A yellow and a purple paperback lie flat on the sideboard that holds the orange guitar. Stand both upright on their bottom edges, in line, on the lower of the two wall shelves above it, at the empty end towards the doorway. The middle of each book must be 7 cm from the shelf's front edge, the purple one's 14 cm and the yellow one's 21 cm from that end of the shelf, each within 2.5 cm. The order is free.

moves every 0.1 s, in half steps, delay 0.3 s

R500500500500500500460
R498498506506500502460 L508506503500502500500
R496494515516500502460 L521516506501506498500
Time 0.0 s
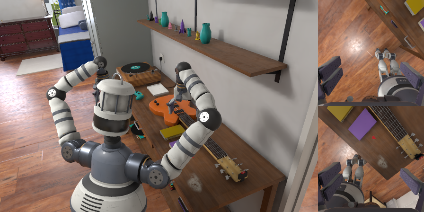C530 R523651487500600500592500461120e542622428 L422651528500600500592500461120e367622502

R495490526528500504500e517512485 L543534513502512497500
R493486535536502505500e527524485 L566550519504520495500
R492486539541502509460e534534489 L584564525506524495500
R492488539541500509460e537540491 L592570528508528493500
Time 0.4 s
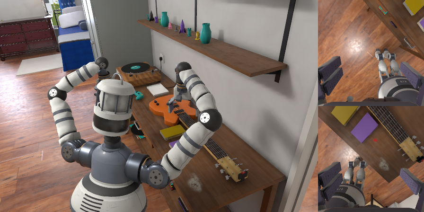C530 R523650488499600507592504461120e543622427 L424653529501600501591500459120e367622502

R491484538542500508479e536542493 L593570530506528492500
R491484538542502508500e534544496 L593570530506528492500
R492484539541502509500e532546497 L595572531506528492500
R492484539541500509500e531544493 L596572529507528491500
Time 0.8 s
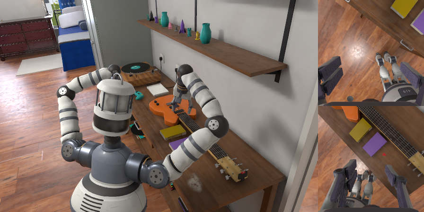C530 R521647496494594534591519464056e549628425 L441666534504600503582499443120e376624508

R491484538542500508500e525538487 L595570528507528491500
R491486538542500508500 L590568527507526491500
R491484538541500509500 L592570528509526492500
R491482538542500508500 L593570530509526492500
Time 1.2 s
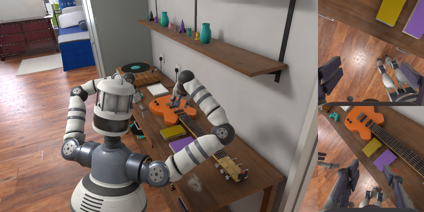C530 R519644504490580559589533470055e555636424 L460680540509599505570498428120e390629515

R491484538542500508500 L593572530509528492500
R492484537542500508500 L593572530507528491500
R493484538542502508500 L589574529506524492500
R492484537542502508500 L582580525508520493500
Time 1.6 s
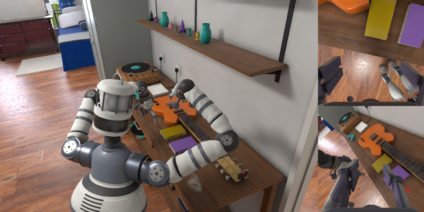C530 R517640512487559580587545481055e558642421 L478694546514599507555498417120e405637519

R491484538542500508500 L564584522508516493500e556568500
R492484537542500508500 L543586516
R492484537542500508500 L524572511
R490486535541500509500 L515550507
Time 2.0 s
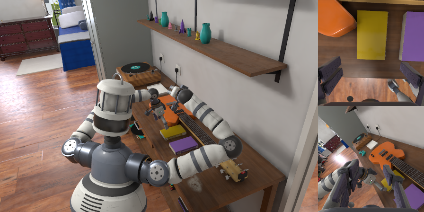C530 R516637520486533593584553494055e561647418 L495710551519598508540499408120e421650519

R491486531538500507500 L508524503
R492488527532500505500
R494494518522500504500 L500502500
hold
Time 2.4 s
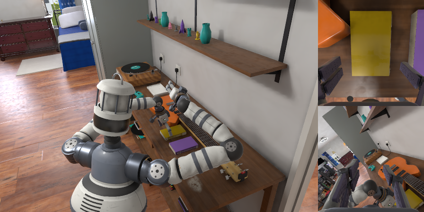C530 R514633527485505599581557510055e563652420 L500723553520598508538500408120e428660519

R500500503
hold
hold
L505518504500502500500
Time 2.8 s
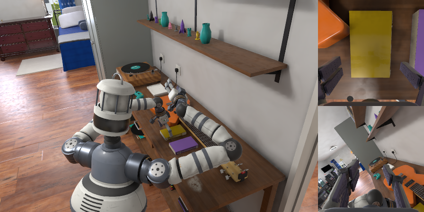C530 R513632530485492599580558517055e563656424 L500723553521597509538500408120e428660519

L508534506500502500460
L508530503500500500460
L503510502500500500460
L500500500
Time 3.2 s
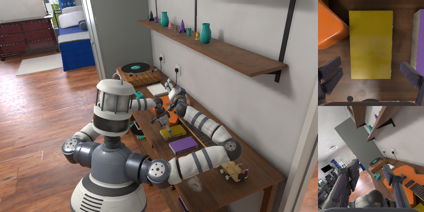C530 R513632530485492599580558517055e563656424 L501725554521597509538500407120e428661519

hold
L500500500500500500460
L500502500500500500460
L500500500500500500490
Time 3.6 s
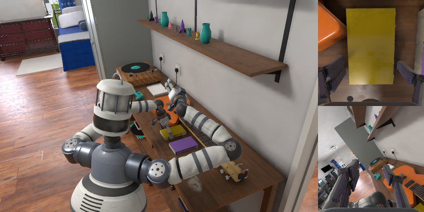C530 R513632530485492599580558517055e563656424 L502728554521597508537500407100e430664519

L500500500500500500490
L500500500500500500490
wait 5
L500490500
L500476500
L500450500502500494500
L500428497505502486500
L496412495507504478500e436448521
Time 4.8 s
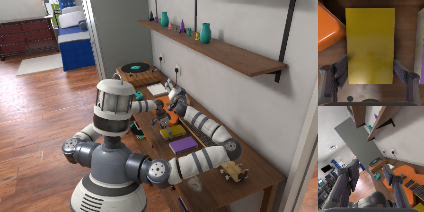C530 R513632530485492599580558517055e563656424 L501728554521597508537500407094e430663519

L496406492506506472500
L496404492507506468500
L496402492507506465500
L495402491508506463500
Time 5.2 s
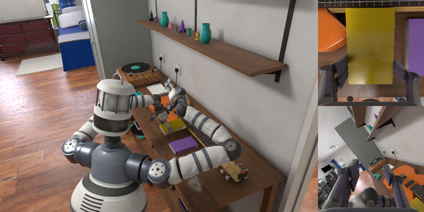C530 R513632530485492599580558517055e563656424 L501715553529595512536501407094e423655521

L496402492510508465500e428474505
L496398492510508465500e432482503
L498394493510508465500e439486501
L498392496510506465500e446488498
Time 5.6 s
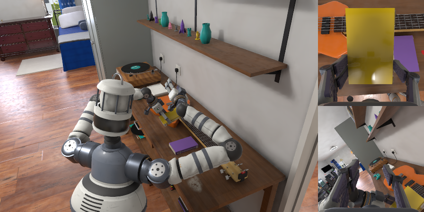C530 R513632530485492599580558517055e563656424 L501695552551585516532498405094e407645523

L500390497510506465500
L500390497510506465500
L500394497509506466500
L500394497510506467500
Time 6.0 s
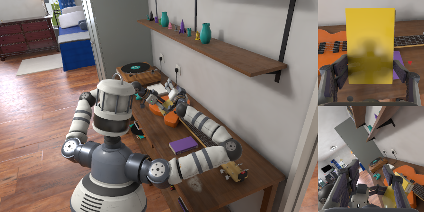C530 R513632530485492599580558517055e563656424 L500674550570568519527499404094e394642523

L498402499509506469500e480500500
L498426499506504476500e486506502
L500452500504502485500
L502478501503502492500
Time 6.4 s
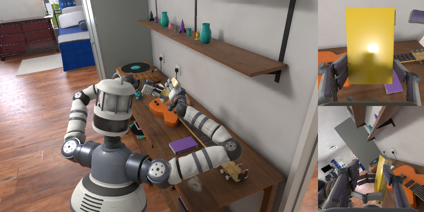C530 R513632530485492599580558517055e563656424 L500652550585549520523499403094e387640521

hold
hold
hold
hold
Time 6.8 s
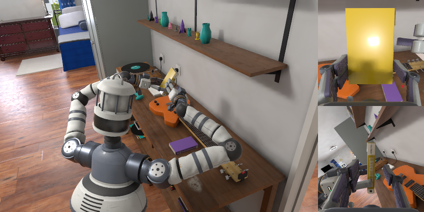C530 R513632530485492599580558517055e563656424 L500641549590538519521500402094e386640522

hold
R494498524
R490498548
R491498561502502501500
R491498557
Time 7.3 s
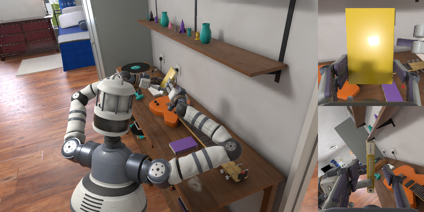C530 R513632530485492599580558517055e563656424 L500641550591538519520501402094e386640522

R494496546 L500498497
R493496538501500498460
R498498526501500498460
R499498514500500500460
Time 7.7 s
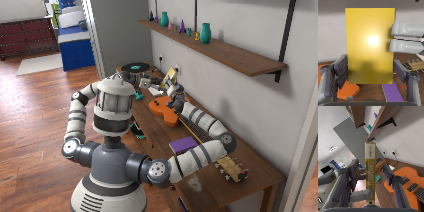C530 R511631541486491599580558517055e561655434 L500641550591538519520501402094e386640522

hold
hold
R500500500500500500460
R500500500500500500474
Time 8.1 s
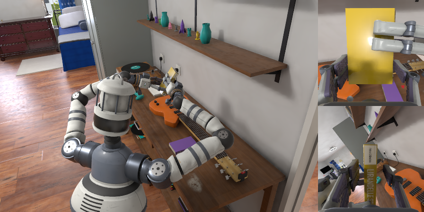C530 R510631547486491599580558517055e559654439 L500641549591538519520501402094e386640522

hold
hold
hold
hold
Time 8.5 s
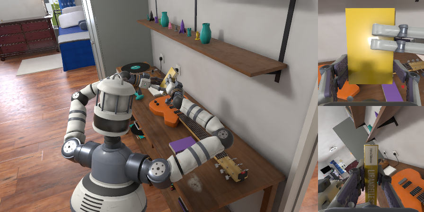C530 R510631547486491599580558517022e559654439 L500641549591538519520501402094e386640522

hold
L500500500498500499526
hold
hold
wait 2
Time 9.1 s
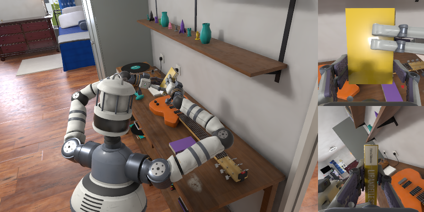C530 R510631547486492599580558517021e559654439 L500641549591538519520500402094e386640522

hold
R504496501500502500500 L493498499
R512490501500506497500 L482494496
R524476498498514493500 L468488493
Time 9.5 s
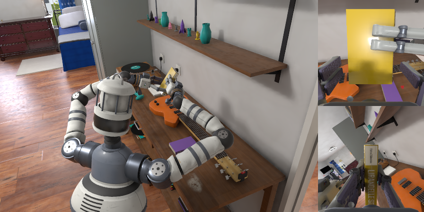C530 R510631547486491599580558517021e559654439 L500641549591537519520500402120e386640522

R536460493495524491500 L451482488502500501500
R544440479493530487500 L448490482499498507500
R545428464491536485500 L460510476496498512500
R544422456491538485500e477444487 L485536473492498519500
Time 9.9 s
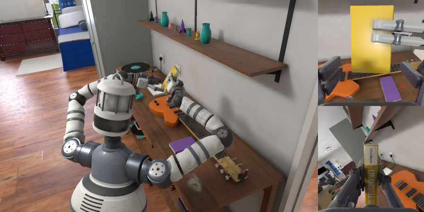C530 R514628547492493599583555511021e559652438 L495639549591537519521500402120e383640521

R543422455492536484500 L511560470491496528500e524484496
R543422455492536484500 L525574468490496533500
R543424455491536485500 L530580468491496534500
R542418452492538484500e467452497 L529580469491494534500
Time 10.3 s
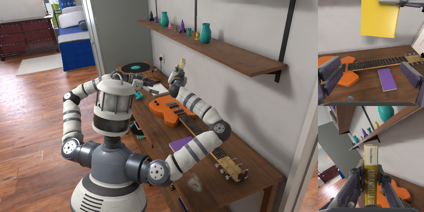C530 R523614540516499599588546487021e555641435 L489643544586546520522499403120e376638519

R540420452494536485500e469464507 L529580469490494533500
R542422452494536485500e469470517 L530580468490494533500
R541424454492536484500e468474521 L529580467490496533500
R542420452492538484500e464470520 L527578468491496534500
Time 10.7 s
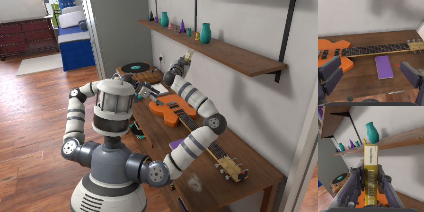C530 R533596529542502591585534460021e547629434 L496661537571569518527498404120e389633518

R544420450492538484500e457464512 L529580467490494533500
R544418450494538482500 L530578468491494531500
R541422451494538482500 L531582466490494533500
R543426458495536484500 L530578468491496534500
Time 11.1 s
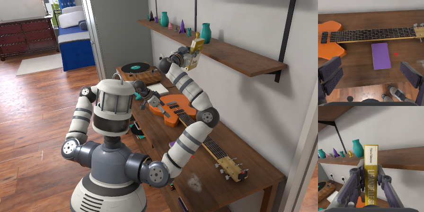C530 R540582521561502579577523440021e542625437 L501675531555582515530498405120e401632517

R553440471495534484500 L529578467493496532500e590534479
R570462491494530485500 L526578470492494529500e583546481
R587484512494528485500 L528582471491494528500e584550474
R598502531495526486500 L526586477493496522500e572552475
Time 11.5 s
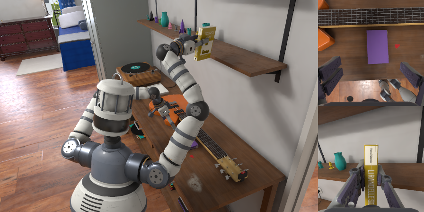C530 R549568512579498562561512422021e532617437 L507692524533594510534498406120e419636513

R605512538495524486500 L523588487498498516500e555554482
R593512537496520489500 L516582495499498507500
R575514531497514490500 L512574501500500503500
R554514522 L508556503
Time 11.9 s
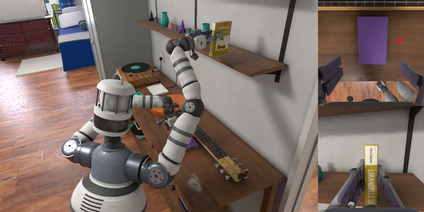C530 R567565515589494545546504411021e528616442 L513709519515599505538499407120e435646508

R536512515 L505536504501500498500
R519506508 L503518500
hold
L500502500
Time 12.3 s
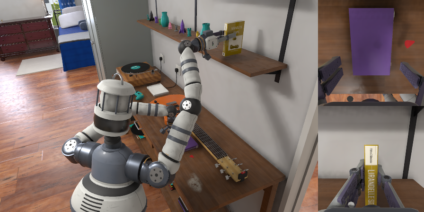C530 R581568520592490538538500408021e527620450 L515722519512599505538500407120e441655507

hold
hold
hold
R500502500
R500506500
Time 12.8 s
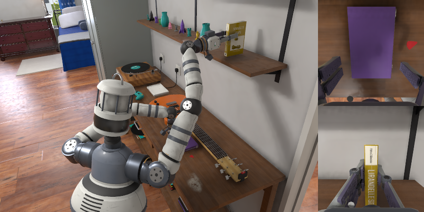C530 R583568521592490538538500408021e528621450 L515724519513599505538500407120e442656507

R500508500
R500508500
R500508500
R500508500
R500508500
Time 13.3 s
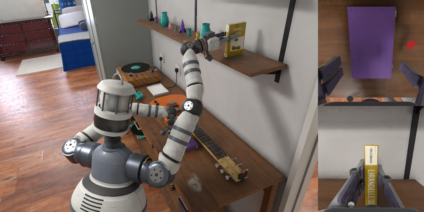C530 R583569521592490538538500408021e529621449 L515724519513599505538500407120e441656508

R500506500
R500506500
R502508501
R500500500
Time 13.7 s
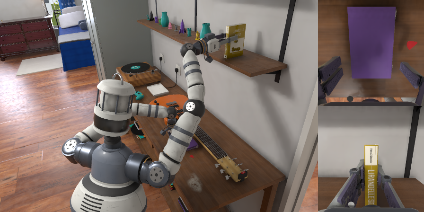C530 R583571521592490538538500408021e531622448 L515724519513599505538500407120e441656508

R502500501
hold
hold
hold
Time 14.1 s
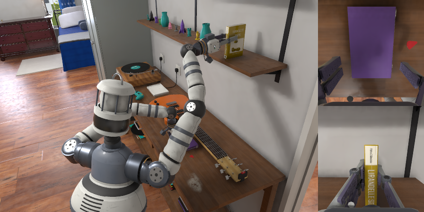C530 R583571521592490538538500408021e531622448 L515724519513599505538500408120e441656508

hold
R500500500500500500534 L504518501
L506532502500500500460
L504528501500502500460
L503510502500500500460
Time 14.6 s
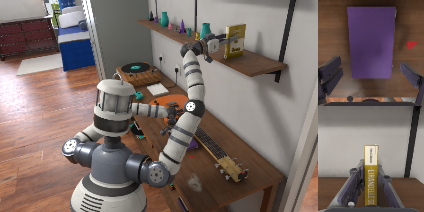C530 R583571521592490538538500408021e531622448 L515724519513599505538500408120e442656508

L500502500500500500500
L500500500500500500460
L500500500500500500460
L500500500500500500490
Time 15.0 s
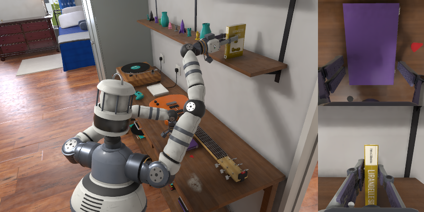C530 R583571521592490538538500408039e531622448 L516729520513599505538500407102e443659507

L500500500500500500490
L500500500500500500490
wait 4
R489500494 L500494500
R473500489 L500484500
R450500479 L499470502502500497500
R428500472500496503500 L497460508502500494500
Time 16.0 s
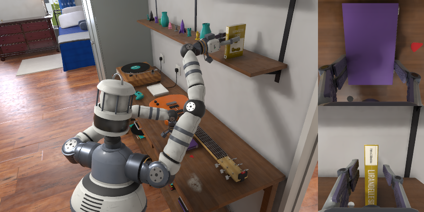C530 R583571521592490538538500408055e531622448 L516729519513599505538500407096e443658507

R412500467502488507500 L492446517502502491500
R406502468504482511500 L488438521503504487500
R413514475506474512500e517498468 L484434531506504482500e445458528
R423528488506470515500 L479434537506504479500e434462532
